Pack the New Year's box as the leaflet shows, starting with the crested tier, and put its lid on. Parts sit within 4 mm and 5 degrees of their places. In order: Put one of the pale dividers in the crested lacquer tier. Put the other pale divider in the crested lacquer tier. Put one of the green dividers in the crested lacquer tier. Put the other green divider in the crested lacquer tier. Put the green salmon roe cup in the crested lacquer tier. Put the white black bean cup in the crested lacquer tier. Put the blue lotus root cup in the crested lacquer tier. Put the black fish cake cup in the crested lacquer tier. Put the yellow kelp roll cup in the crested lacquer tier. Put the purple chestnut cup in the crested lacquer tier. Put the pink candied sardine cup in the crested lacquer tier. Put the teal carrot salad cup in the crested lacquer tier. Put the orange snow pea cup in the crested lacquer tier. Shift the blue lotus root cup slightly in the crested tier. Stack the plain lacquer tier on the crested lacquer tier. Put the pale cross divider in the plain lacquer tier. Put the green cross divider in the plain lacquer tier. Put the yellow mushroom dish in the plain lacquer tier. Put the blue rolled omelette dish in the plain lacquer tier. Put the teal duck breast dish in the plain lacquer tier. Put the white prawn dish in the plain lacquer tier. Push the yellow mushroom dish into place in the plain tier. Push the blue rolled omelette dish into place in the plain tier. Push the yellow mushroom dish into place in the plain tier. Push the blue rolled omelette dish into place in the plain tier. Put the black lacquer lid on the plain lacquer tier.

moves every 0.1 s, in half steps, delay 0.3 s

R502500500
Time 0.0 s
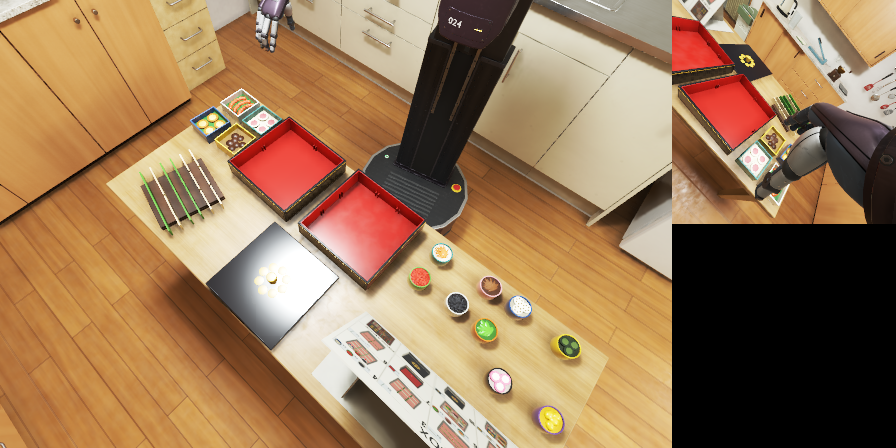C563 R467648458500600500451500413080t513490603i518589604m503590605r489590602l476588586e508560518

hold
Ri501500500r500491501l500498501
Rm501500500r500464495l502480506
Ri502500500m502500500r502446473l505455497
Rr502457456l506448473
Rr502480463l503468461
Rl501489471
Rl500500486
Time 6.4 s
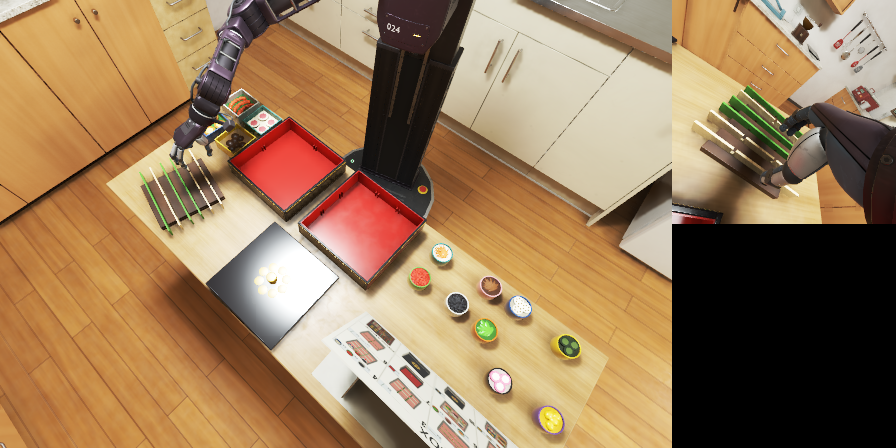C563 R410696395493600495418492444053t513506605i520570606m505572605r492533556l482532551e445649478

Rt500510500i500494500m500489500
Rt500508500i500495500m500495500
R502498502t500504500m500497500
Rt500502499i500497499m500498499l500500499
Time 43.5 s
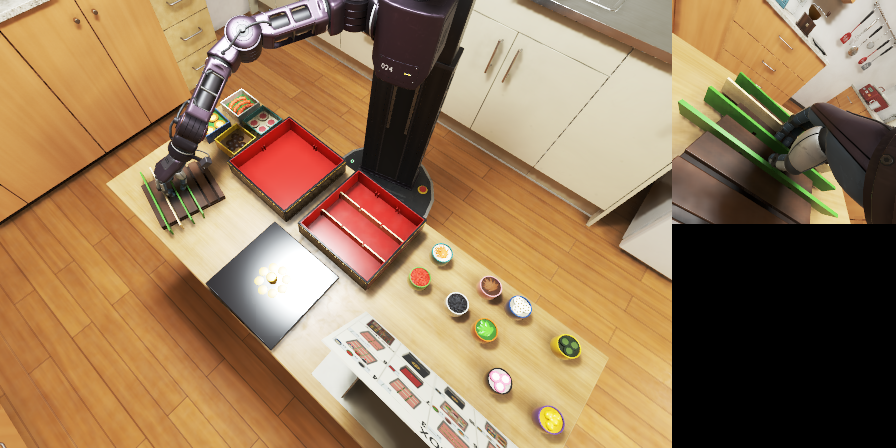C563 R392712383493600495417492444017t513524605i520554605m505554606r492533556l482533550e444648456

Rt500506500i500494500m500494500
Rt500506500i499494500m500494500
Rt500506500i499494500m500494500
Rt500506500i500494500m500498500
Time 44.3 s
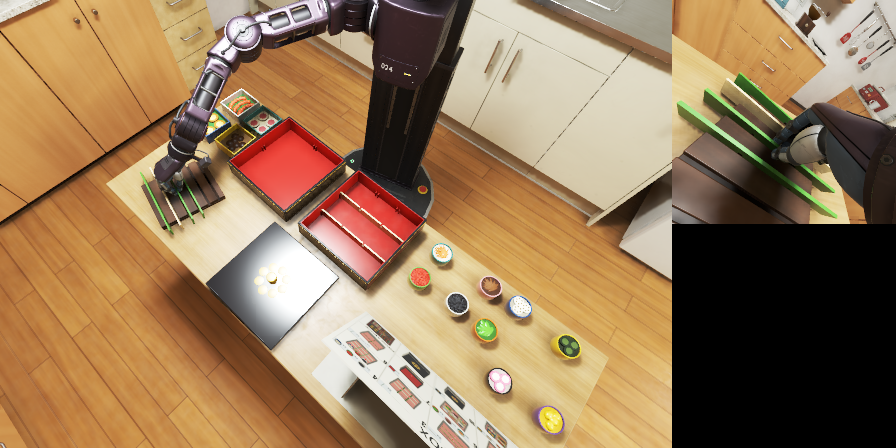C563 R392711383493600495417492444001t512533606i521546607m506547606r492533556l482533550e444648456

R563432491500478502500r500500498l501500498e490448533
R591454485500468500500e492462538
R607472482500462500500r500500498l500501498
R613484483502460500500
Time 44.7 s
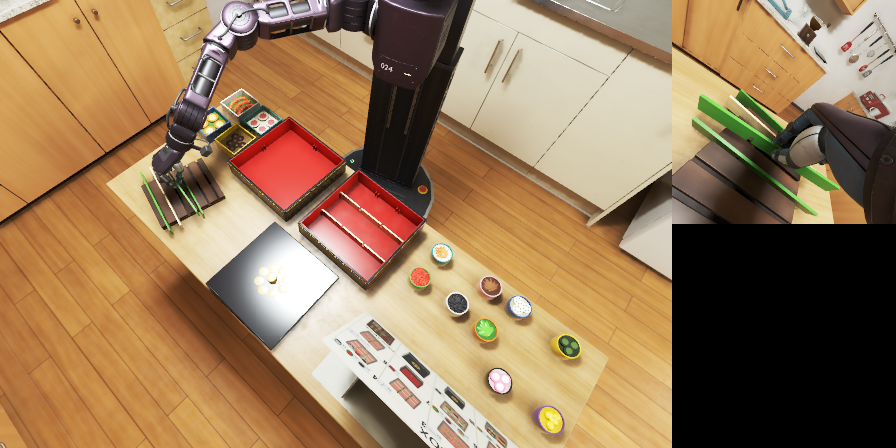C563 R399699382493600495423491437000t512533604i520545606m506546605r492533553l482533547e442639461

R616488480502458500500
R614490481500458498500i499497499r500501499
R614488481500458498500e502488500
R614488481500460498500e505484493
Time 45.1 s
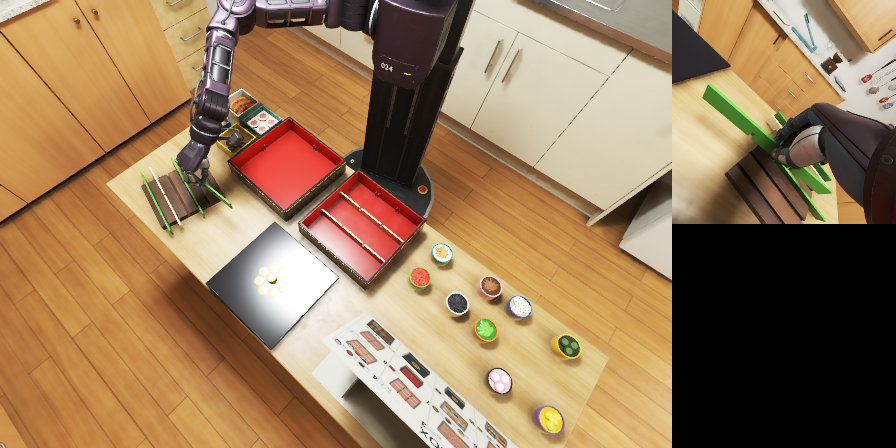C563 R421695379494600494443492418001t513533604i520546605m506546606r492533551l482534546e441635466

R614490481500460500500e507486484
R614490481500458500500e508490480
R612488481500458500500e509490476
R614488481500458498500e512490469
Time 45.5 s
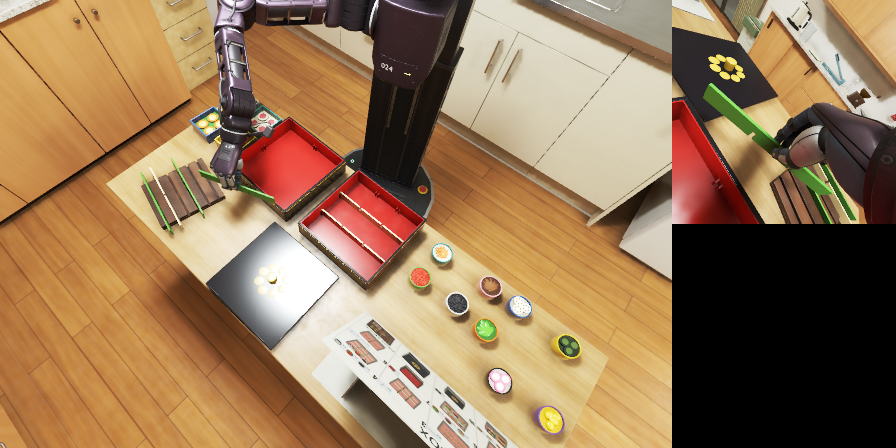C563 R444693375497600492469491405001t513533604i520546605m506546606r492534550l482534546e442632465

R615490482500460498500e515490464
R615490482500460500500e520486459
R612488481500460500500
R612490481502460500500
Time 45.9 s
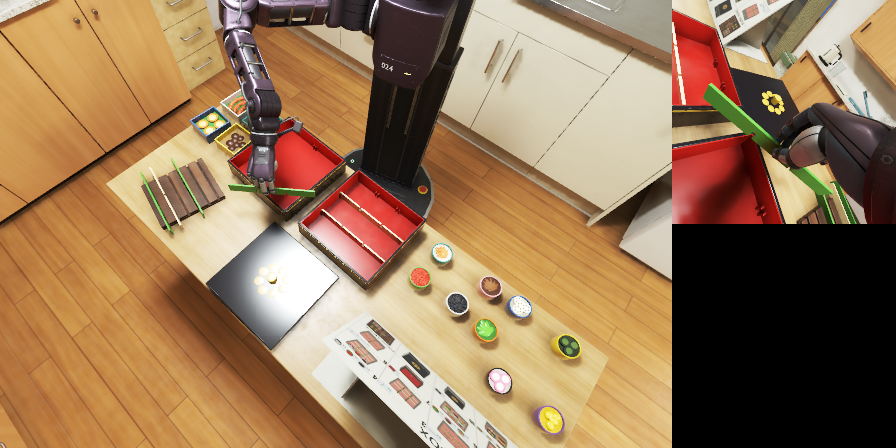C563 R468691371499600491499491400001t513533604i520546605m506546606r492534550l482534546e444630458

R612490481500460498500
R609492482500460498500
R605498483500462500500e536500446
R597508484500464500500e538500447
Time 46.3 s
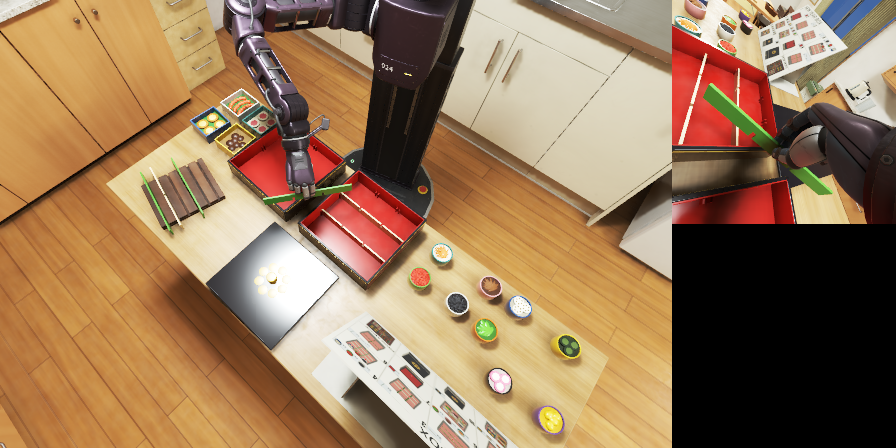C563 R491689367502600492527492404001t513533604i520546605m506546606r492534550l482534546e450628448

R579520488500472500500
R549530492500482498500
R526526497
R510514500
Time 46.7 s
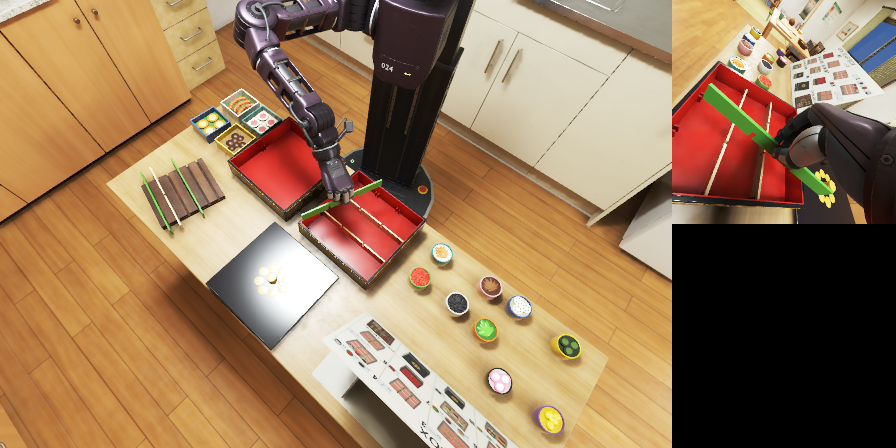C563 R511690364503600493550492414001t513533604i520546605m506546606r492534550l482534546e458629437

hold
hold
hold
hold
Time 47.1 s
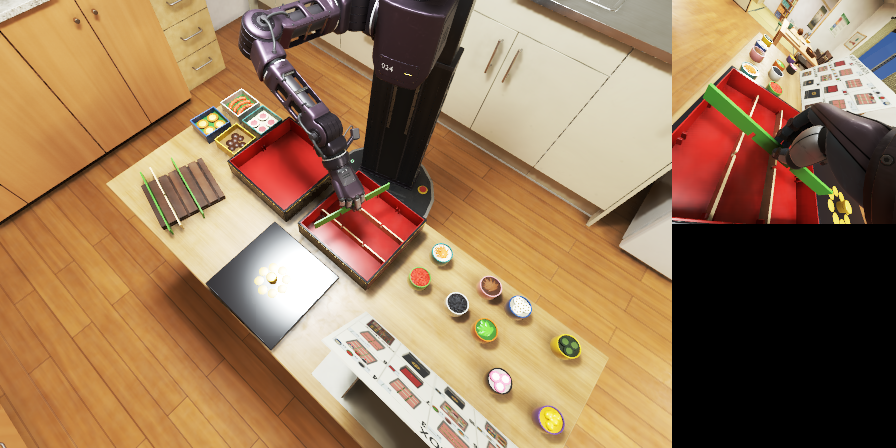C563 R514694364505600493553491416001t513533604i520546605m506546606r492534550l482534546e459631435

hold
R504510497497498507500
R503522495496494509500
R504530497497486507500
R502530500499480504500
R502528500498474502500
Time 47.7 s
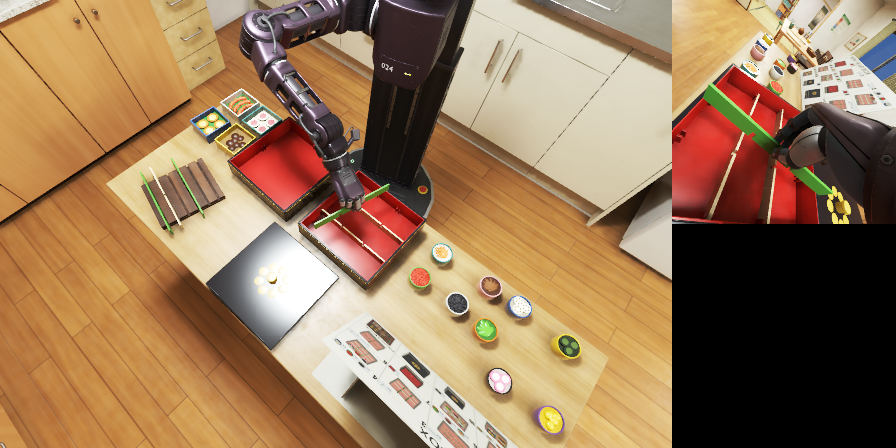C563 R514696363502600491555492417001t513533604i520546605m506546606r492534550l482534546e460632434

R502524500500470500500
R502518500500474500500
R502512502500482500500
R502506502
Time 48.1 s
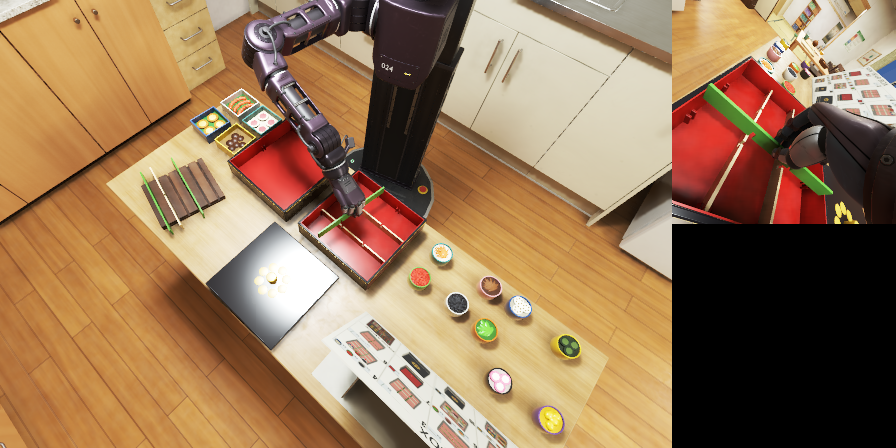C563 R514702363502600491569492428001t513533604i520546605m506546606r492534550l482534546e459638433

R502502502500496500500
Rt500505499m499497498r499501499l500500499
hold
hold
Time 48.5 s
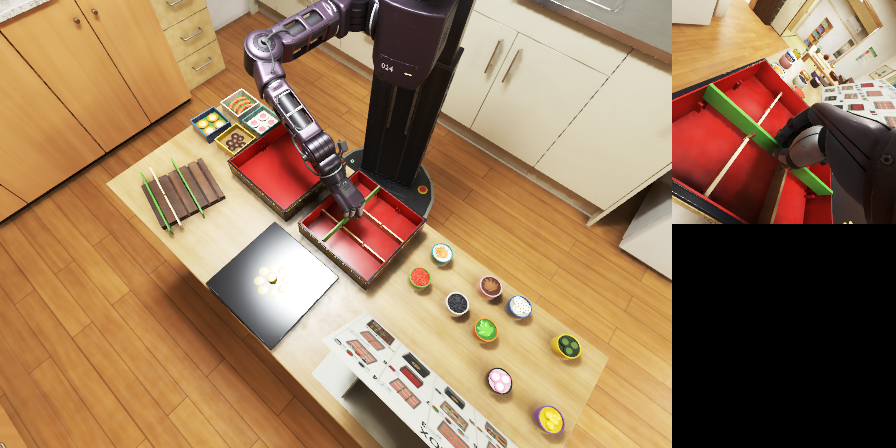C563 R514704363503600491575492434001t513533604i520546605m506546606r492534550l482534546e459642433

R502504500
R502508500498500500500
R502514502
R502516502e502504498
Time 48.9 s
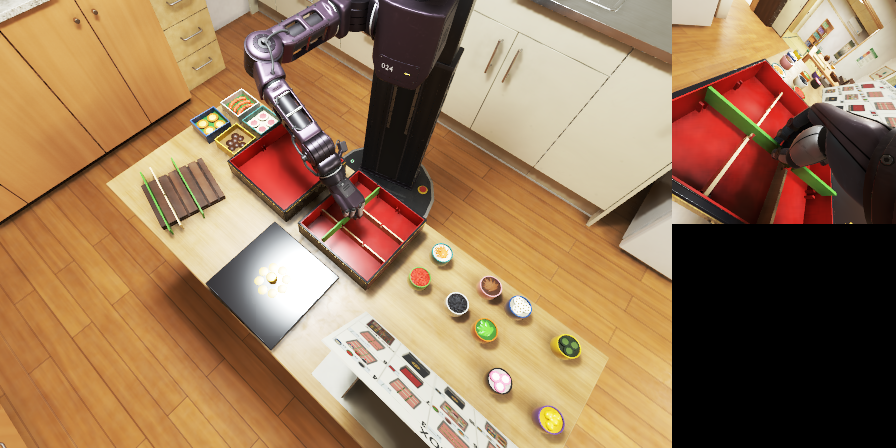C563 R514704363503600491575492434001t512533605i520546605m505546605r491535549l482534545e459643433

Re504498497
hold
R502500502
hold
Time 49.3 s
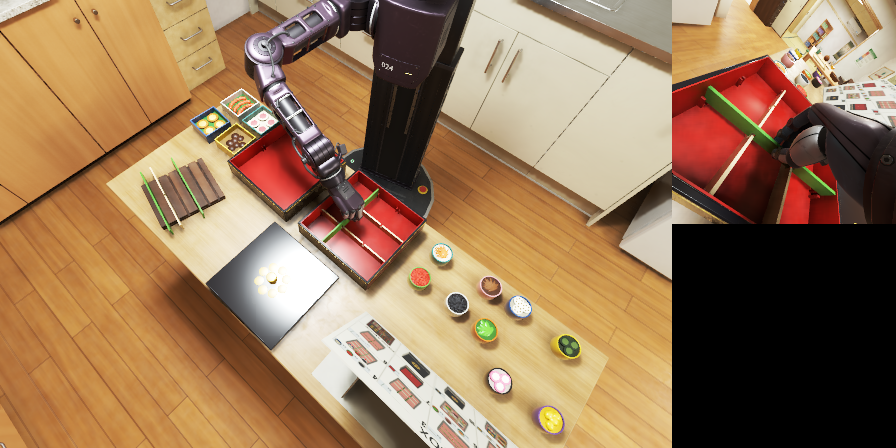C563 R514707363503600491575492435001t513533605i520546605m505546605r491535549l482534545e459643433

hold
hold
Rm500498500
hold
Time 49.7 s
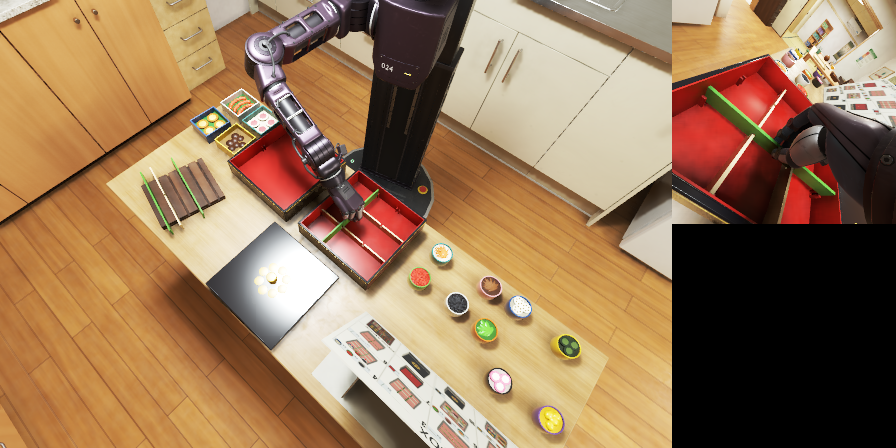C563 R514707363503600491575492435001t512533605i520546605m505546605r491535549l482534545e459643433

R502498500502500502500
hold
R504496501
R504498501500500502500
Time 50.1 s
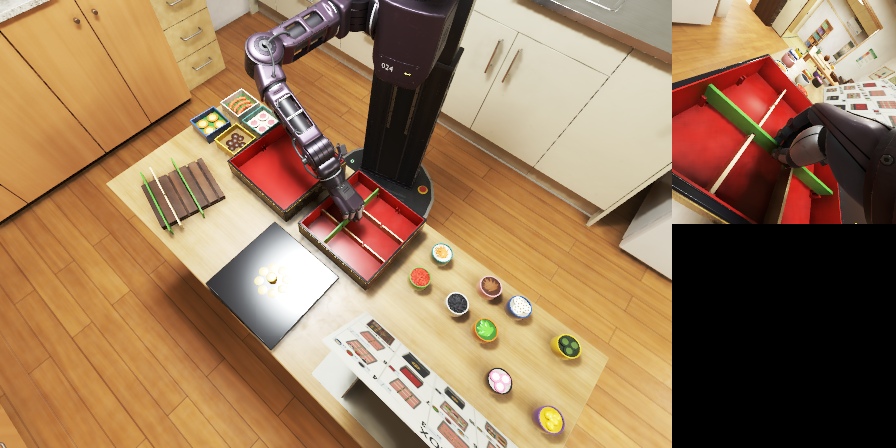C563 R514707363503600491575492434001t512533605i520546605m505546606r491535549l482534545e459643433

R504498501
R504498501500500502500
hold
R502498502502500502500
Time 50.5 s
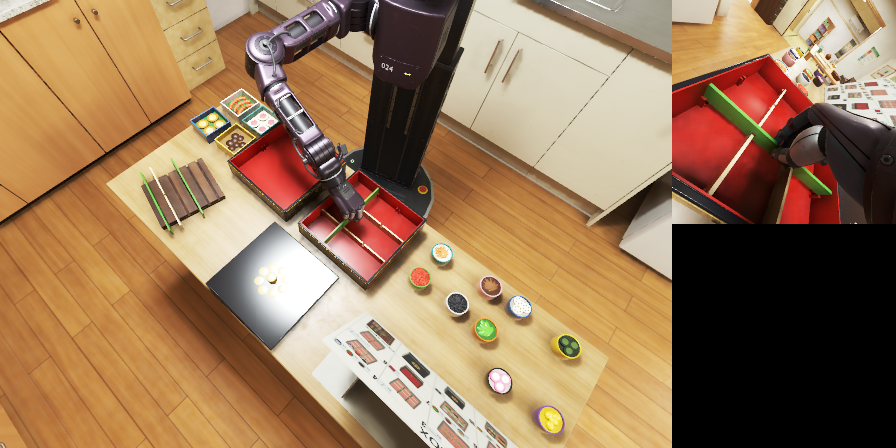C563 R514707363502600492575493434001t512533605i520546605m505546606r491535549l482534545e460643432

hold
R504498499500500502500
R504498499500500502500
hold
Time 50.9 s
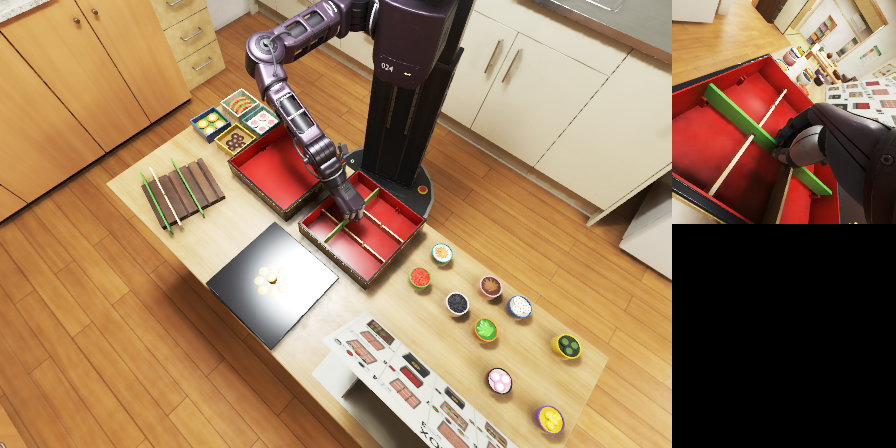C563 R514707363501600493575495434001t512533605i520546605m505546606r491535549l482534545e460642432

R502498502
R502496502500500502500
hold
hold
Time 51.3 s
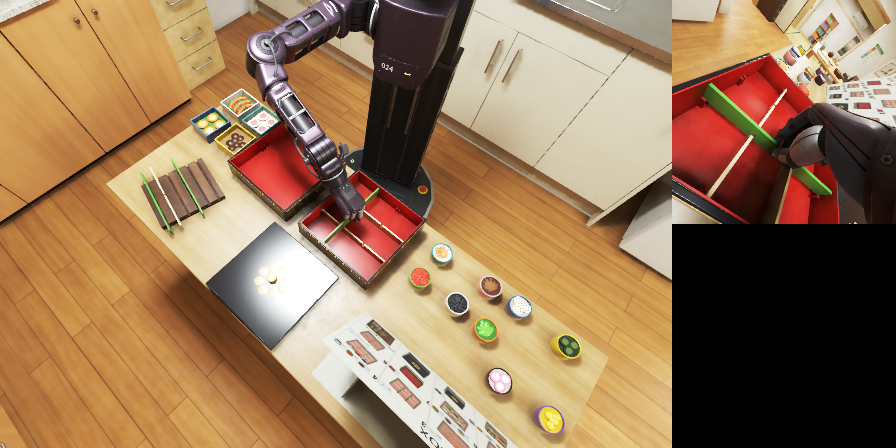C563 R514707363500600493575495434001t512533605i520546605m505546606r491535549l482534545e460642432

R504498501502500502500
hold
R502500500502500500500
R502502500504500497500
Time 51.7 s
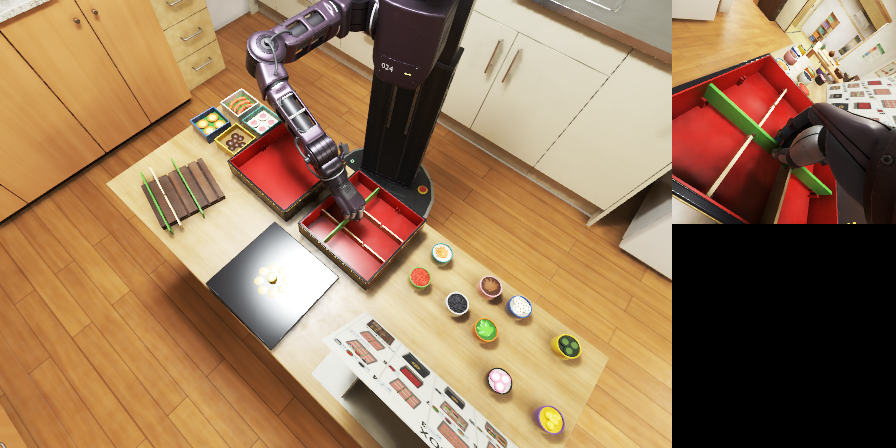C563 R514706363499600494575497434001t512533605i520546605m505546606r491535549l482534545e461641431

R500504500504500497500
R502504500504500497500
R502502502504500497500
hold
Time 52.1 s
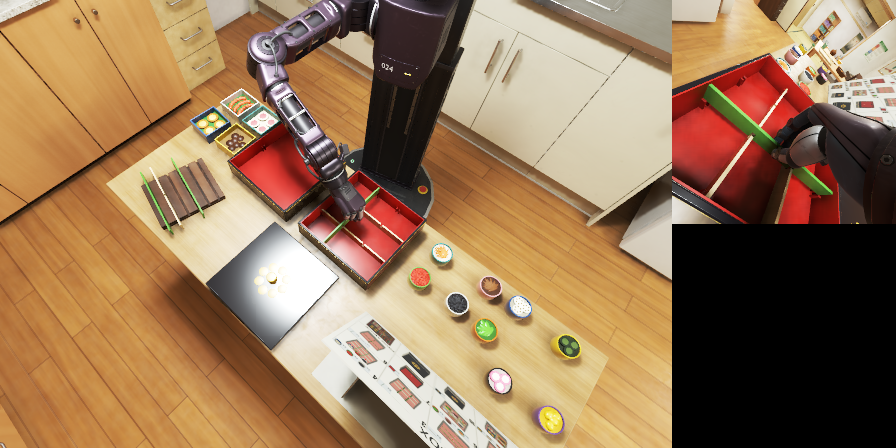C563 R514707363500600496575497434001t512533605i520546605m505546606r491535549l482534545e461643431

hold
hold
hold
R502498500498500500500
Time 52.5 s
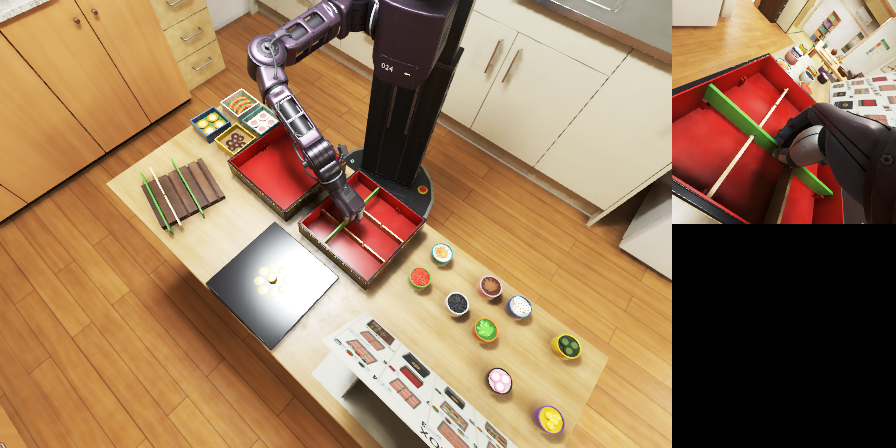C563 R514707363502600498575497434001t512533605i520546605m505546606r491535549l482534545e461644431

R502498500498500498500
R502498502
R502498502
hold
R502496502498500498500
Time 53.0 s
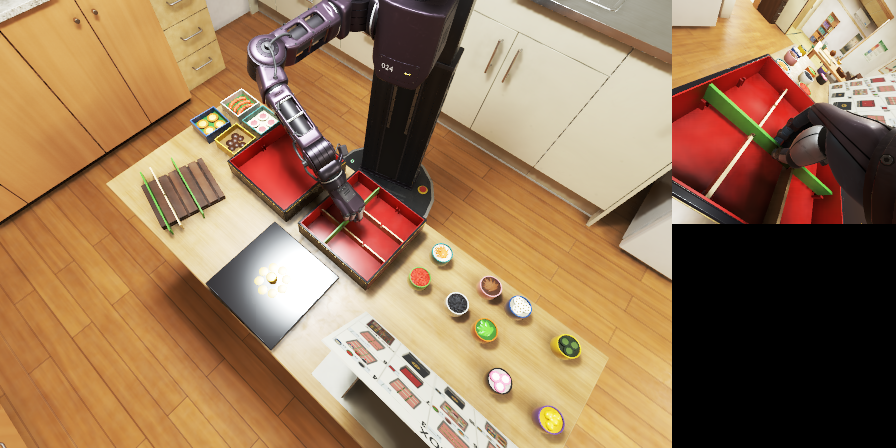C563 R514707363503600497575496434001t512533605i520546605m505546606r491535549l482534545e461644431

hold
hold
R502498502
R502498502498502498500
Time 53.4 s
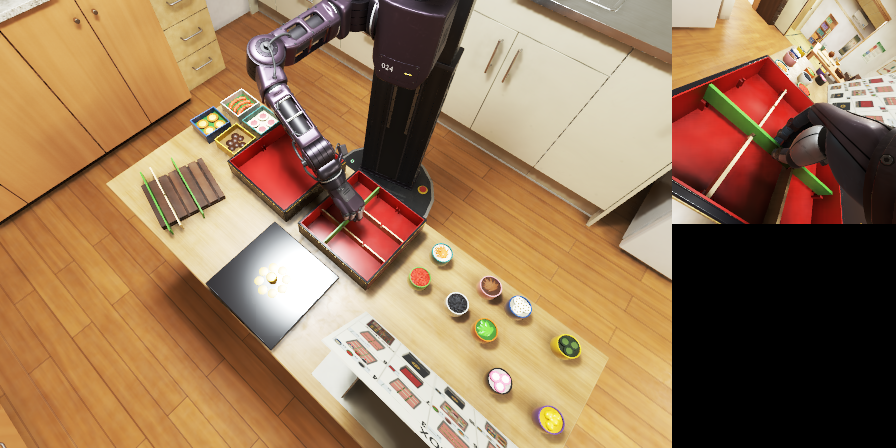C563 R514707363503600496575495434001t512533605i520546605m505546606r491535549l482534545e460644432

hold
R502500502498500500500
R502502502497500505500
R504504501495500505500
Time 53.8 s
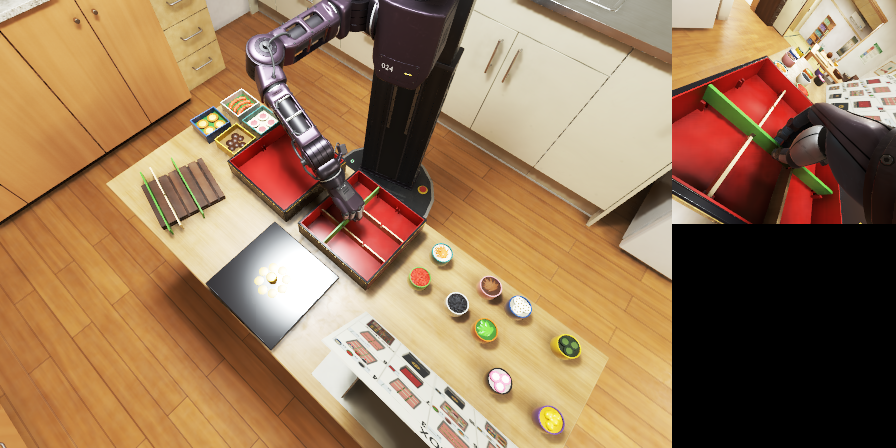C563 R514706363504600495574493434001t512533605i520546605m505546606r491535549l482534545e460644432

R504502501495500505500
R504502501
hold
R502500502
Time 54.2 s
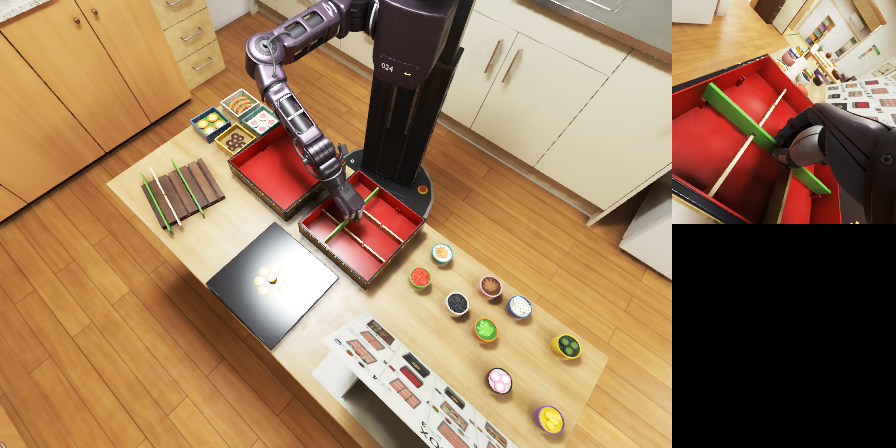C563 R514707363501600492575494434001t512533605i520546605m505546606r491535549l482534545e460643432

hold
hold
hold
R502506500
R502510500
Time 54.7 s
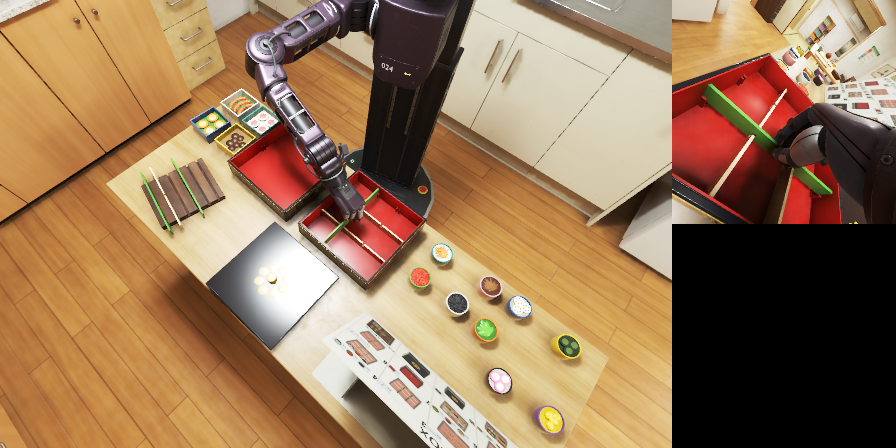C563 R514707363501600492575494434001t512533605i520546605m505546606r491535549l482534545e460643432

R502508502
hold
hold
hold
R502508500
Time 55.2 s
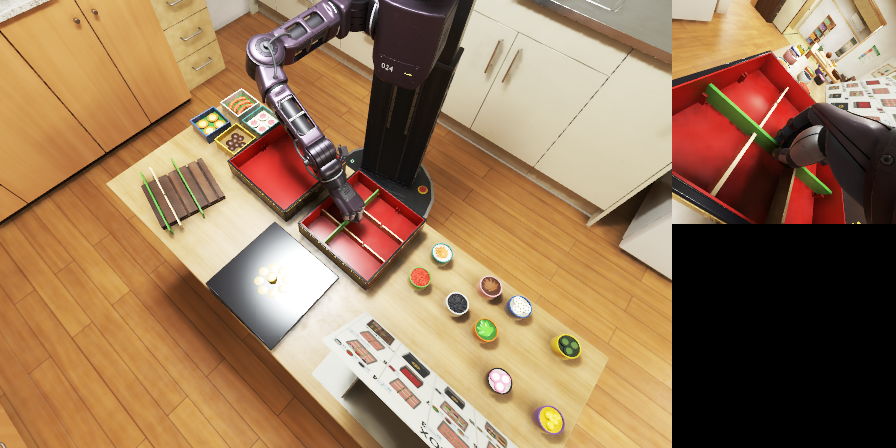C563 R514709363501600492575494434001t512533605i520546605m505546606r491535549l482534545e460644432

R502514502
R504512501
hold
hold
hold
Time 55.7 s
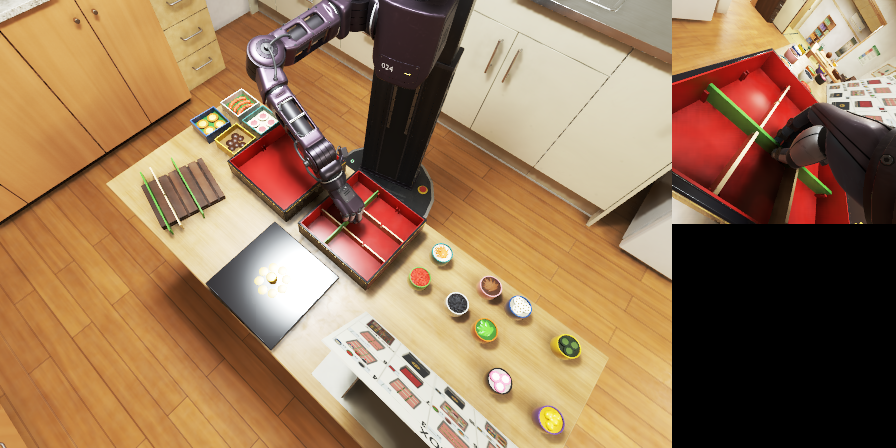C563 R514711363501600492575494434001t512533605i520546605m505546606r491535549l482534545e460645432

hold
hold
R502502502
hold
hold
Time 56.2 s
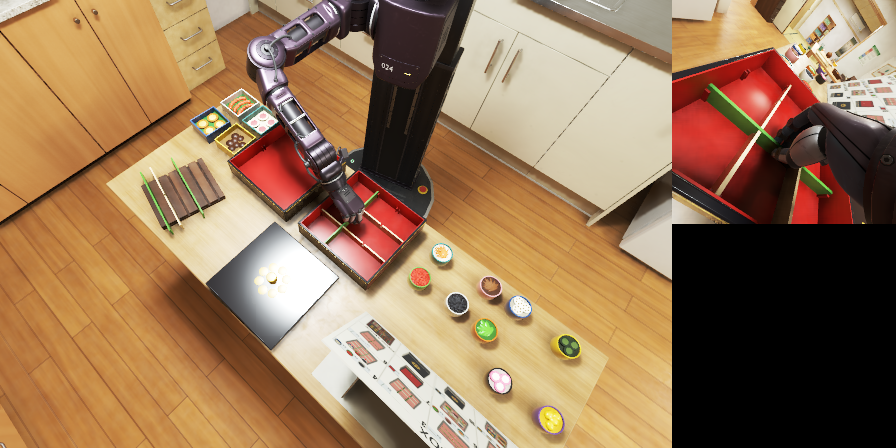C563 R514711363501600492575494434001t512533605i520546605m505546606r491535549l482534545e460645432

hold
Rt500503499i500499500m500498499
Rt501500500i500499500m500499500
Rt500498500i500502500m500502500
Rt500496500i500504500m500505500
R502500500t500492500i500509500m500509500r500500501l500500501
Ri500506500m500507500l500500502
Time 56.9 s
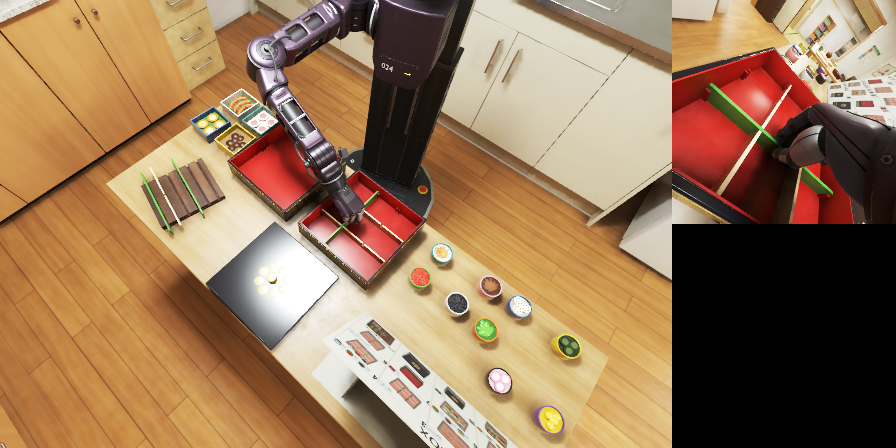C563 R514711363501600492575494434002t512532605i520547606m505546606r491535549l482534545e460645432

Rt500496500r500500502l500500503
hold
Rm500500499r500500502
Rl500500501
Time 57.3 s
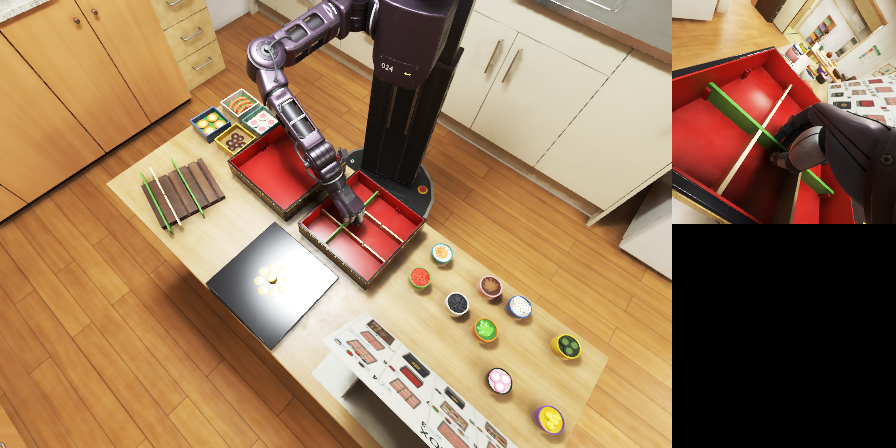C563 R514711363501600492575494434016t512525605i520554605m505554606r491535550l481534546e460645432

R502488502r500500502l500500501
R502468502e497474505
R504446501l501500501
R504428501r500500501
R491424504498506500500
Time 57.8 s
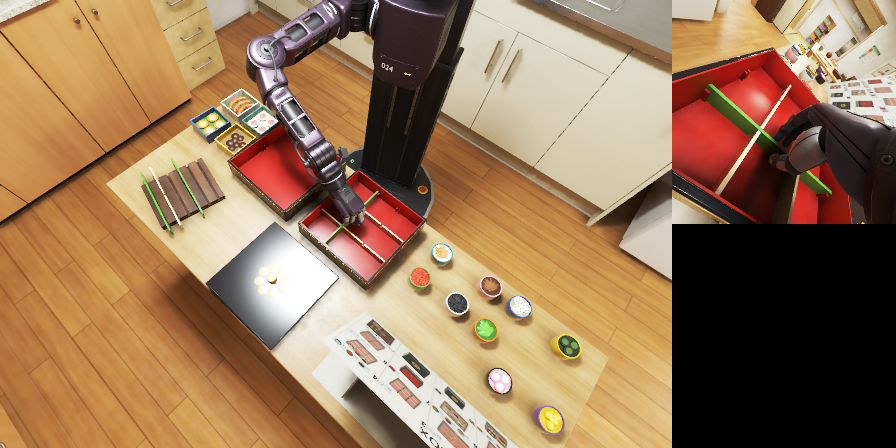C563 R514709363501600492575494434017t512525605i520554605m505555605r491535553l481534548e460643432

R465428509500516500500l500499501
R440448516500526500500r500499501e472456543
R424472518500534498500e469462549
R418492519500538498500
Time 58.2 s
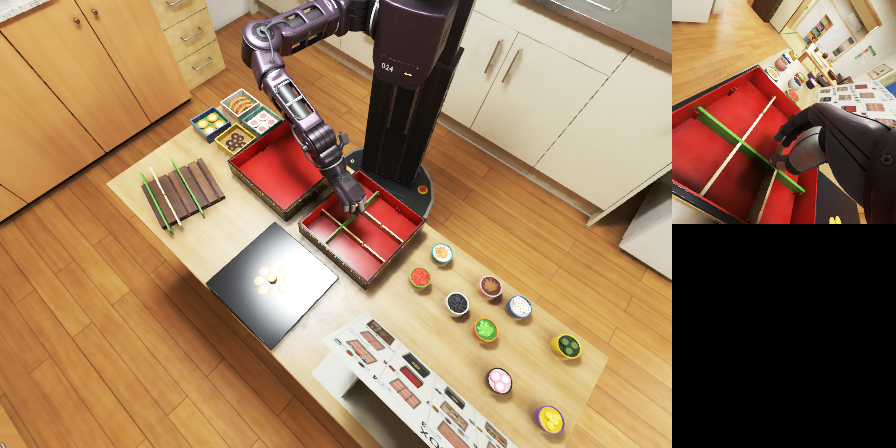C563 R511694364500600491571493430017t512525605i520554605m505555605r491535554l482534549e457635436

R416500519502540500500l501500500
R416502519502540500500
R414502520500540500500
R414502520500538500500e478498543
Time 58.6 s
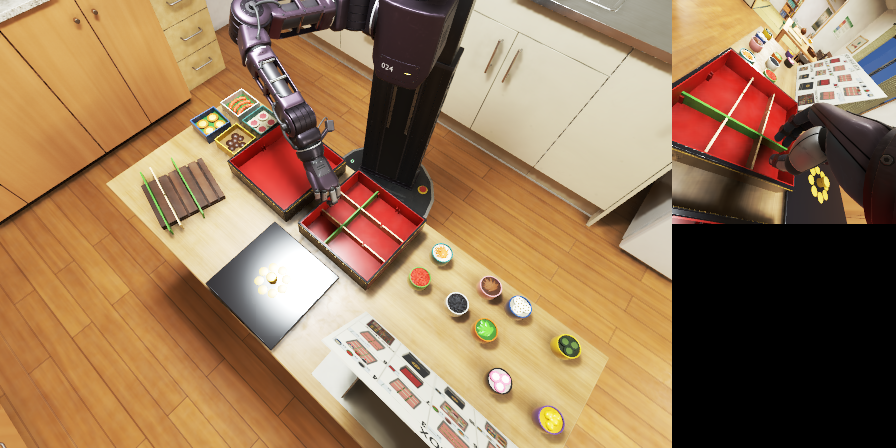C563 R494691367499600491550493414017t512525605i520554605m505555605r491534555l482533550e451629446

R416504519500538500500e480498543
R416502517500540500500e483500538
R414502520500540500500e482504542
R414502520500540500500e485508536
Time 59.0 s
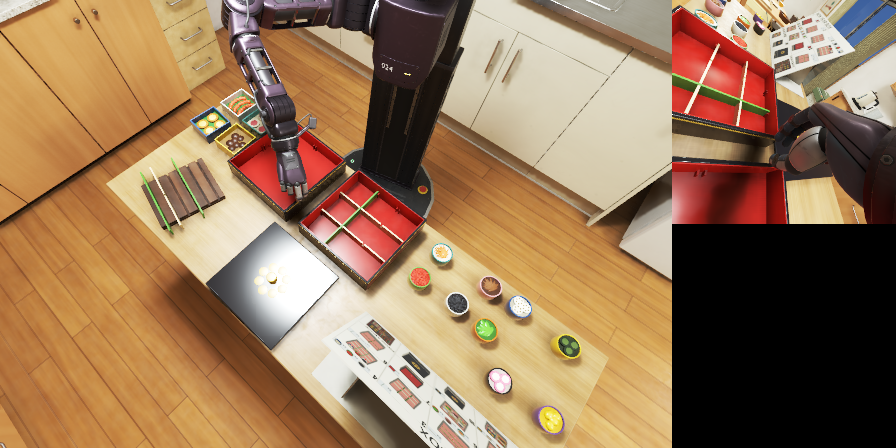C563 R475692371498600492524493403017t512525605i520554605m505555605r491534555l482533550e446628456

R414502520500540500500e486508533
R416502519500538500500e490506529
R416502519498538500500e491506526
R416502517498540500500e489518527
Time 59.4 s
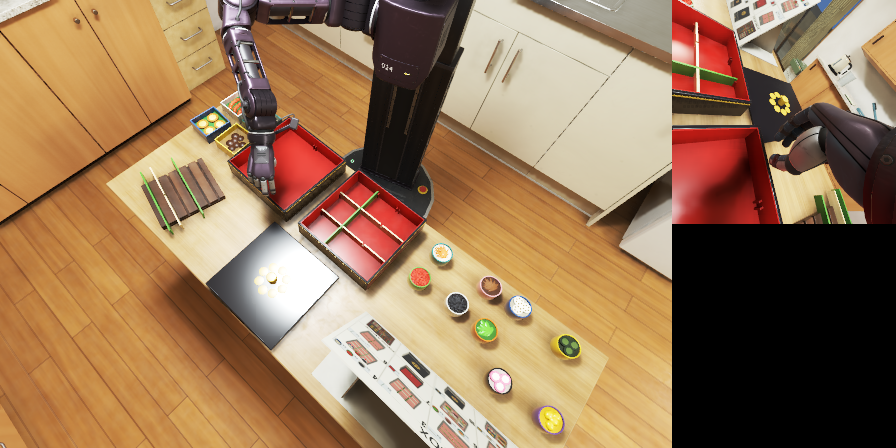C563 R457692375497600493495493400017t512525605i520554605m505555605r491534555l482533550e443629463

R416502517500540500500e490526520
R414502520500538500500e493518516
R414502520498540500500
R416502519498540500500
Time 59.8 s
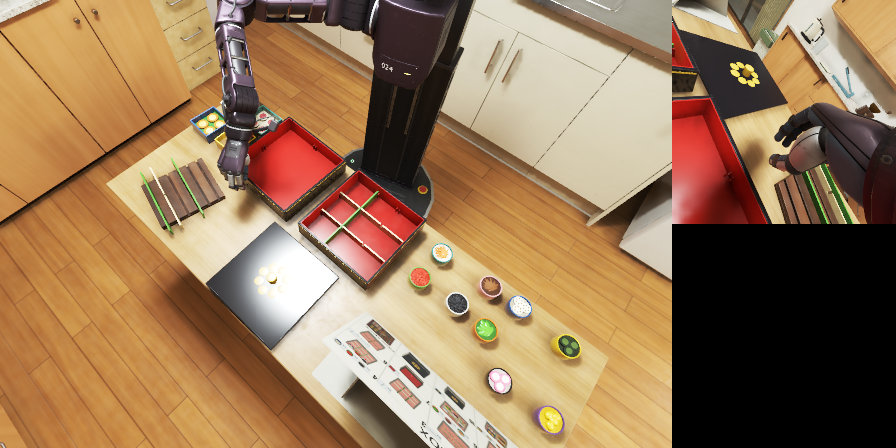C563 R438693378495600493468492406017t512525605i520554605m505555605r491534555l482533550e441633468

R414502520500540500500
R416502519500538500500
R418506519498538500500
R424510516498536500500e503508485
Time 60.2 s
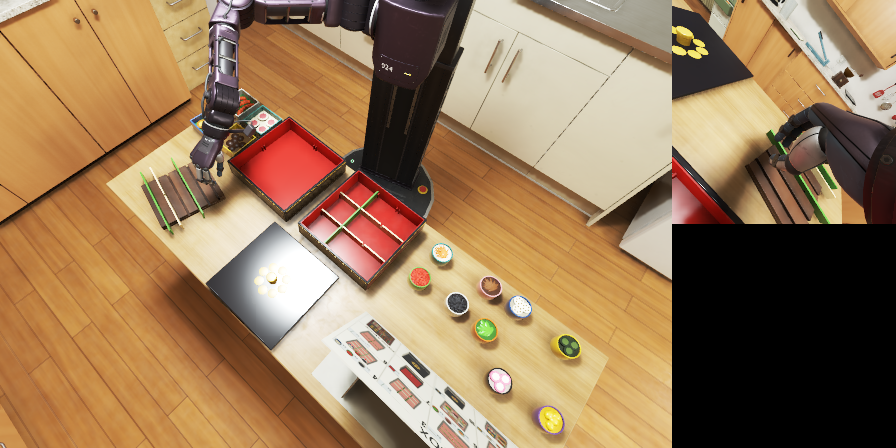C563 R420694382494600494442492419017t512525605i520554605m505555605r491534555l482533550e440635470

R428518515498534502500e504512479
R443526512498526502500e503516477
R463536510500518502500
R485528505500508500500
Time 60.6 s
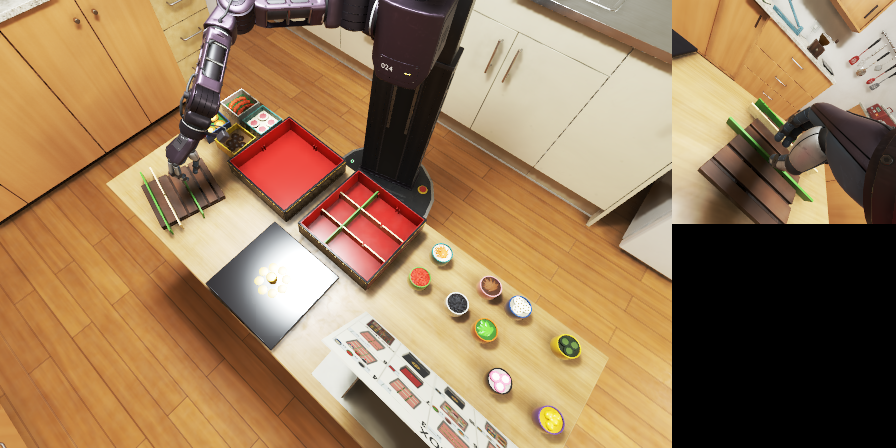C563 R403696386493600495423492437017t512525605i520554605m505555605r491534555l482533550e440637467

R496514503
hold
hold
hold
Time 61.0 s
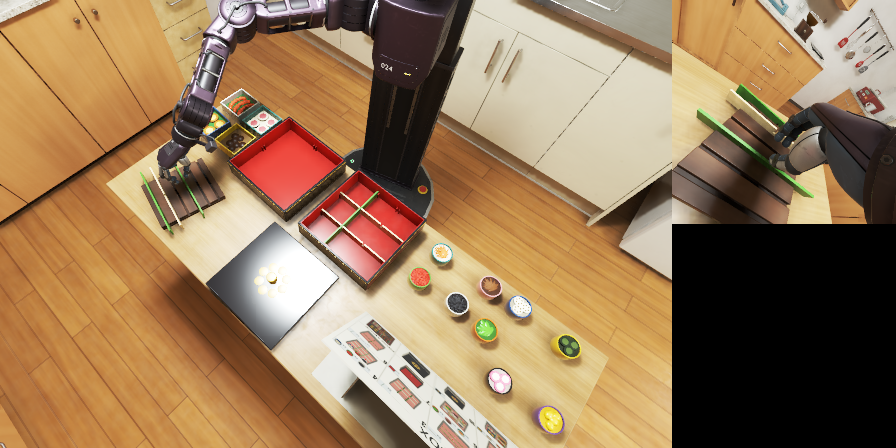C563 R397702387493600495418492443017t512525605i520554605m505555605r491534555l482533550e441640464

hold
R502496502
hold
R502496500
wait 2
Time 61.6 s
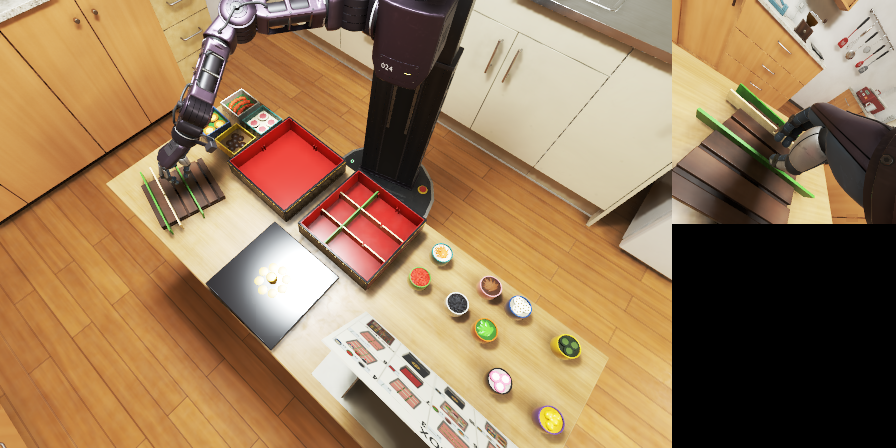C563 R397702387493600495418492443017t512525605i520554605m505555605r491534555l482533550e441640464

hold
R505510503500502502500
R507524505
R507536505500502500500
R505538503
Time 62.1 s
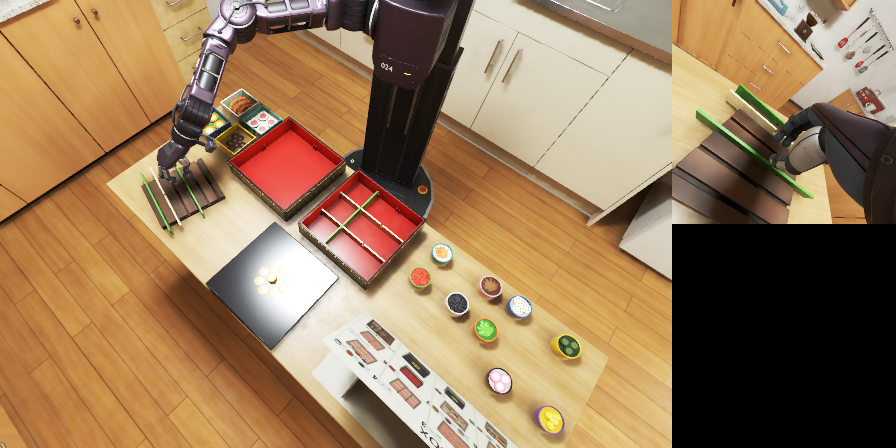C563 R397702387493600495418491443017t512525605i520554605m505555605r491534555l482533550e441640464

R504536501
R504528501
R504514501
R502504502
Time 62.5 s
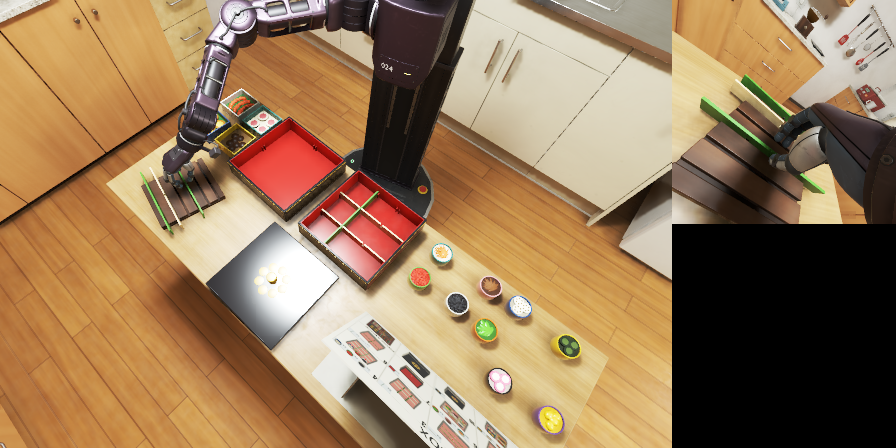C563 R398710387493600496417491444017t512525605i520554605m505555605r491534555l482533550e441644463

Rt501500500
hold
hold
Rt500505500i500495500m500496500
